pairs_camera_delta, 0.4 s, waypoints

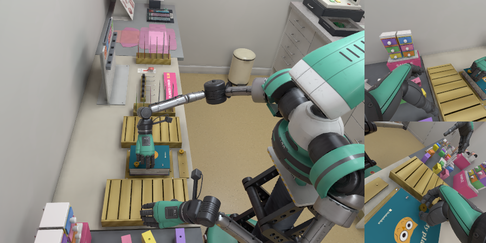R -142 178 1248, -8 75 66, 15 66 -74, 17, tips 15 31 124, 24 64 125, 6 62 125, -10 40 66, -21 40 59. L -65 279 940, -17 26 95, 98 -4 18, 96, tips 15 12 123, 21 -106 124, 4 -106 125, -13 -107 122, -28 -104 102. Base. Camera 1001, 9 -75 -65

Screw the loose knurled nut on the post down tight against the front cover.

R: position x=+2 y=+0 z=+3 rotation rx=-2.0 ry=+23.2 rz=+20.2 grip=-17 thumb thumb_x=+1 thumb_y=+17 thumb_z=-5 index index_x=-1 index_y=-9 index_z=-2 middle middle_x=+0 middle_y=-9 middle_z=-4 ring ring_x=+0 ring_y=+0 ring_z=-4 little little_x=+1 little_y=+1 little_z=-4 | L: position x=+1 y=-1 z=+0
